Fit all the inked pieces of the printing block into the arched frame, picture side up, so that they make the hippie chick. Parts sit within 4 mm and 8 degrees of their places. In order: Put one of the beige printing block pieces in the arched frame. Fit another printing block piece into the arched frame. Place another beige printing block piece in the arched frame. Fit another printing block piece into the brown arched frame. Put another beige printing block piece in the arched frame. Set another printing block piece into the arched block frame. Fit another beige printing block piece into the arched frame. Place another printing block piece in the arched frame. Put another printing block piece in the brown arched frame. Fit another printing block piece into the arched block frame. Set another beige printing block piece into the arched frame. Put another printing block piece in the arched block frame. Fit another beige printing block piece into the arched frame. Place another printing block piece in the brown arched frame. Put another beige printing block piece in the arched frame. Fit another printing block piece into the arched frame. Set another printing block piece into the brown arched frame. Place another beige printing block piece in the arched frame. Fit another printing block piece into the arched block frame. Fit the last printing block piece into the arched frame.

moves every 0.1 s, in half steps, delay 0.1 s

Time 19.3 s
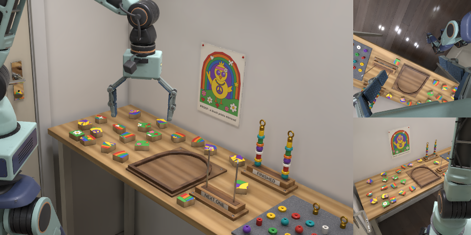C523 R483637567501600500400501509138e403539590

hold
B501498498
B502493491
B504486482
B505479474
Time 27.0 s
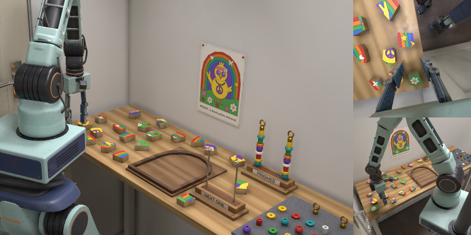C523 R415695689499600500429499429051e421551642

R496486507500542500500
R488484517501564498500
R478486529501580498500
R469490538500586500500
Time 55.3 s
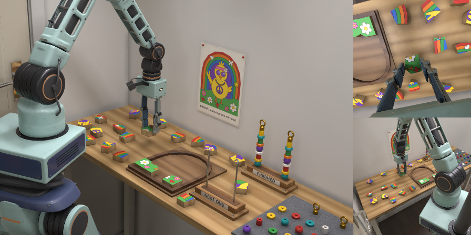C523 R486690669500600501423499564044e442553635

R521500381498426499500
R522500383497426501500
R523500381497424501500
R523500381500426500500
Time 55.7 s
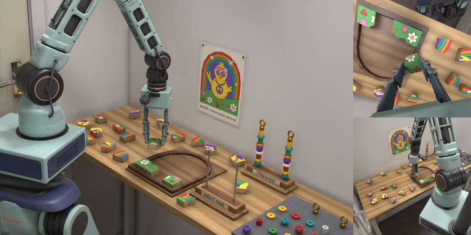C523 R492690640500600501400500506044e450547614

R520502389500426500500
R519506399498426499500
R517512419498432499500
R515516440498438499500
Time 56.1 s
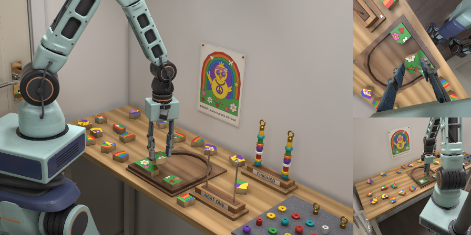C523 R496691620500600501409500459044e453546602

R510516461498454499500
R504516480498470499500
R501512492500482500500
hold
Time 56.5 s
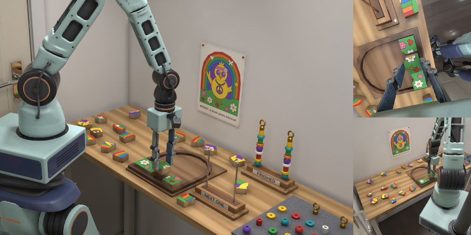C523 R498695612500600500426500433044e457548596

hold
hold
R500504500
R499508497
R499512497
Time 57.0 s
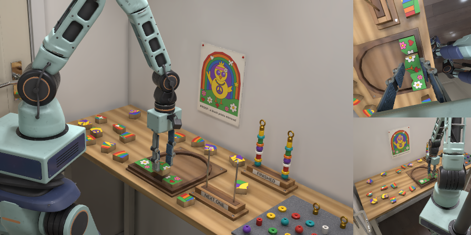C523 R498695612500600500427500432044e458549595

R498518499
R500522500
R500524500
R501520498
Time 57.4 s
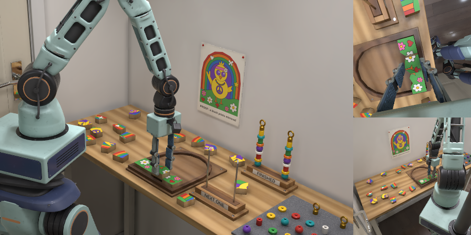C523 R498700612500600500427500432044e462552596

R501512496
R501506496
hold
hold
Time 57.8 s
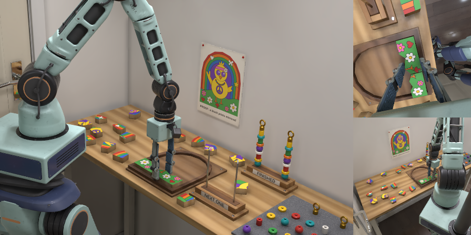C523 R498702611500600500427500432044e464553596

R500500500500500500510
R500500500500500500507
hold
hold
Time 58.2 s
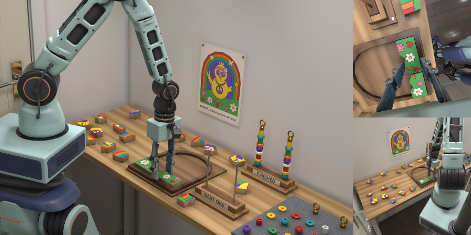C523 R498702611500600500427500432052e464553596

R500498500
R500482500
R501464498500502500494
R506458489500518500500
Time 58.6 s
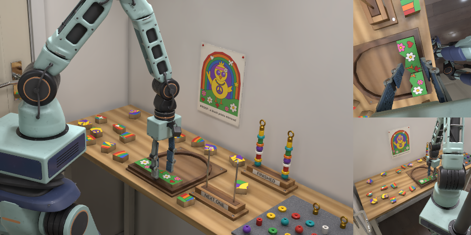C523 R498698611500600500426501433046e461550595

R514462477499538502500
R527472460499560502500
R535482448500576500500
R538490441500582500500
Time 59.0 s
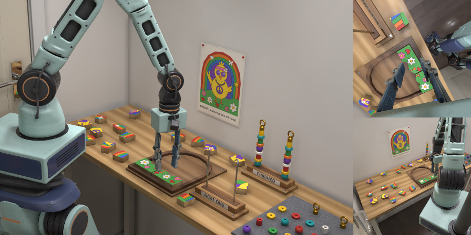C523 R503692603500600500405500469046e457548593

R538496439500582500500
R540500439500582500500
R537504442500580500500
R534506446498582499500
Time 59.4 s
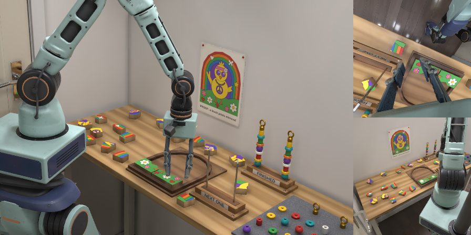C523 R512692590500600501404499530046e461550591

R528508452498582499500
R523508465498572499500
R517510474498560499500
R509512484500542500500
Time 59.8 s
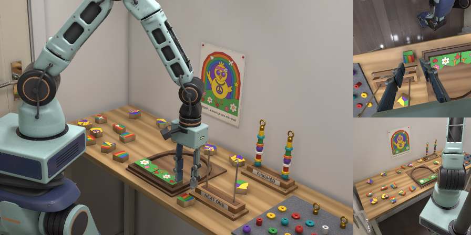C523 R517693582500600501430500572046e464553592

R504510493500526500500
hold
hold
R499500502500500500500
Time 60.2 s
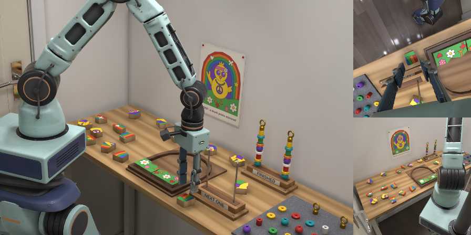C523 R518695581500600501443499582046e466555593

hold
R500504500
R500516500
R500532500500498500500
R500538500
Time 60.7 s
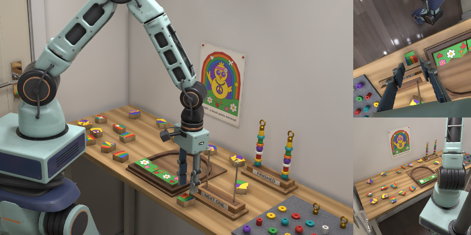C523 R518696581500600501443499582046e467555593

R500534500
R500524500
R500516500
R500508500
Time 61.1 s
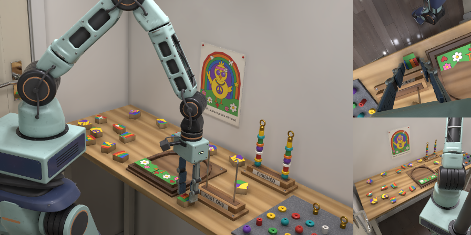C523 R518703581500600501443499582046e472559592

hold
hold
R500500500501500498488
hold
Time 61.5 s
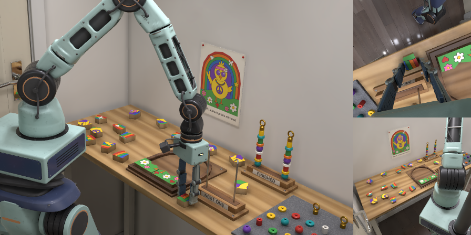C523 R518704581500600501443500582043e472560592

hold
hold
R500496500
R500480500498500499495
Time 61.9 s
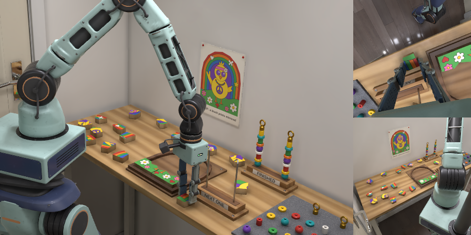C523 R518704581501600501443500582038e472560592

R499462504
R493450517
R486446531
R473456559499502502500
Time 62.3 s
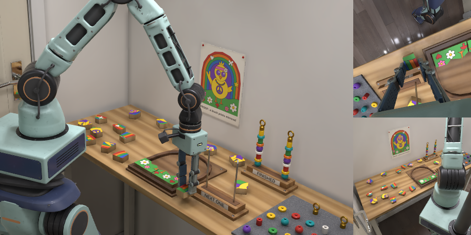C523 R517696583501600500443501582038e467555594

R465470583
R460484594499502502500
R459494596
R459498596502502501500
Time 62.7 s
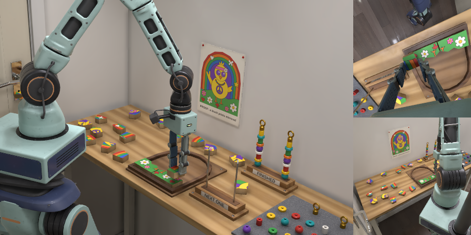C523 R509690601501600500444501583038e458549603

R459500596
R459502598502502501500
R459502596500504500500
R462506587
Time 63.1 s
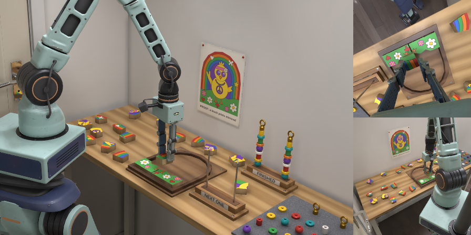C523 R499690622501600500445500584038e451547612

R468510576502502501500
R476514555
R483518541502502501500
R491518522
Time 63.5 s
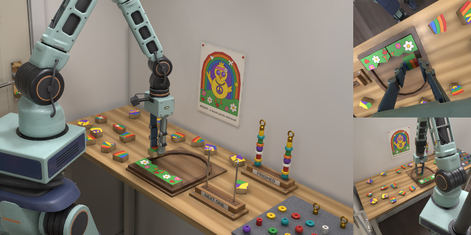C523 R493693637500600500447500585038e448548620

R497514510
hold
R500502500
hold
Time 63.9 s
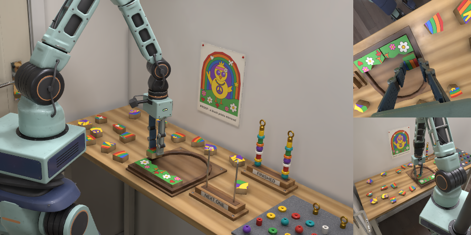C523 R492695639500600500447500585038e449550623

hold
R500502500
R501506503
R501512503
R500518500
R500522500
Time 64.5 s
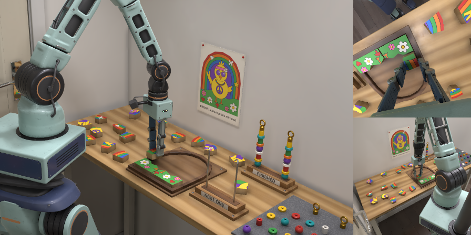C523 R492697640500600500447500585038e450551624

R500524500
R496520499
R492514498
R494508498
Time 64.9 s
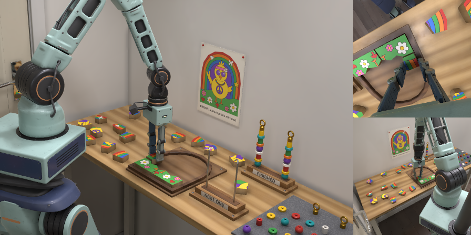C523 R491702639500600500447500585038e453554625

R498504499501498503500
hold
R497500501500500500500
hold
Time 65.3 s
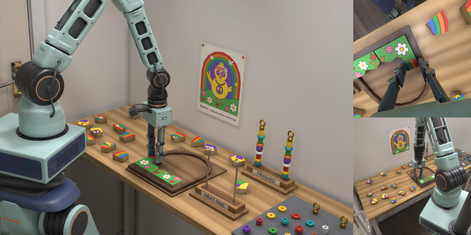C523 R491702639499600501447499585038e454554625

hold
R500500500499500502510
R500500500499500502507
hold
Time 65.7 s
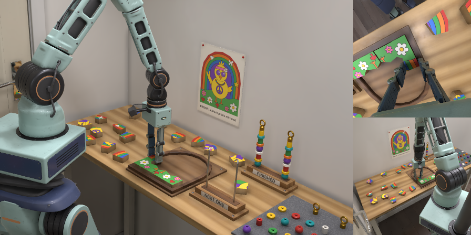C523 R491702639500600500447500585038e454554625

R500500500
R500496500
R500480500
R499464504501500498505
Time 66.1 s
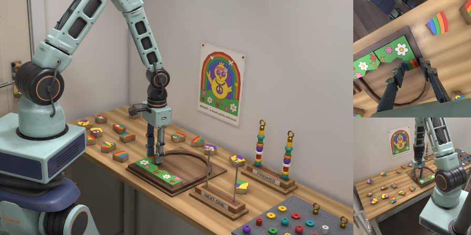C523 R491702639499600500447499585045e454554625

R489456522500498500500
R476458543498496499500
R466470567498494499500
R456484585500492500500
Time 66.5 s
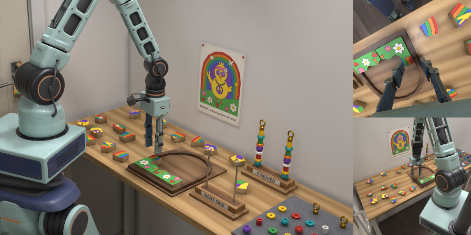C523 R489694644500600500446500584050e446549625

R452494594500492500500
R449498595500492500500
R452500594502492501500
R452502592502492501500e470516543
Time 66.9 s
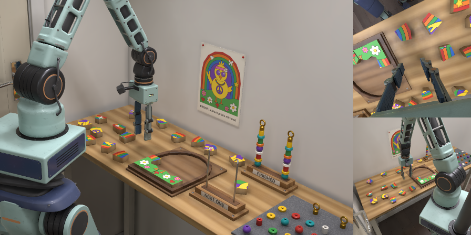C523 R478691664500600500441501581050e438550632

R456506587502492501500
R462506574502492501500
R469508557502492501500
R479512541502494501500
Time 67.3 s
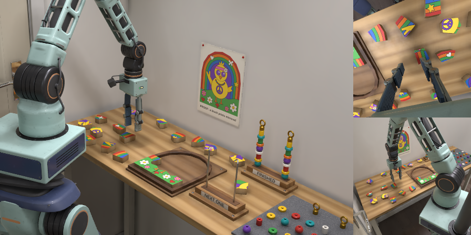C523 R468692682500600500436500577050e432553641

R488514525502496501500
R494510513
R496506505500498500500
hold
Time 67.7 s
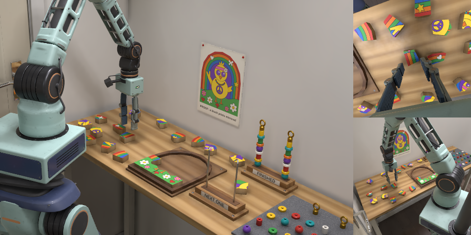C523 R465695688500600501433499575050e431556645

hold
hold
R500516500
R499532502
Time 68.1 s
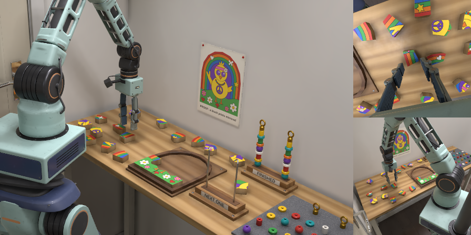C523 R465695688500600501433500574050e431557646

R499538502
R500534500
R501524498
R500516500
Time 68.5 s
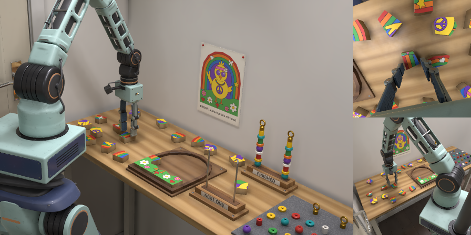C523 R464703688500600500433500574050e434561650

hold
hold
R500500500
hold
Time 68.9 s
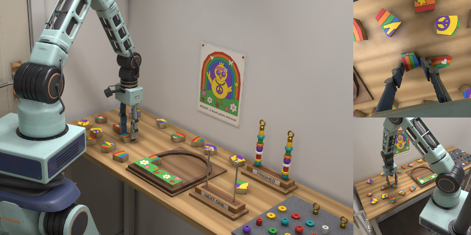C523 R464704689500600500433500574050e434561650

R500500500502500501487
hold
R501500498500500500500
hold
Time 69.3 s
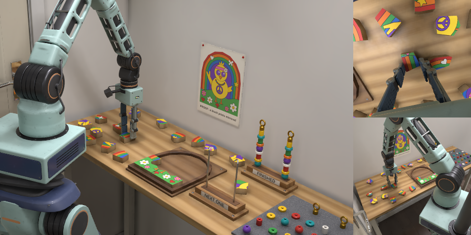C523 R464704688500600501433499574042e434561650

R500498500
R500482500500500500495
R503462497
R512446481
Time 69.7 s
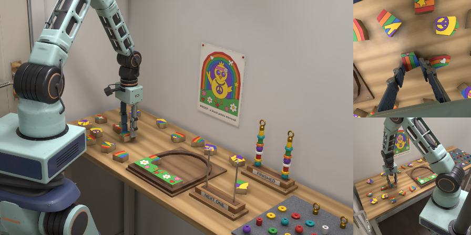C523 R465702688500600501433499574042e434560649

R527440460
R547454431
R563472407
R570488396
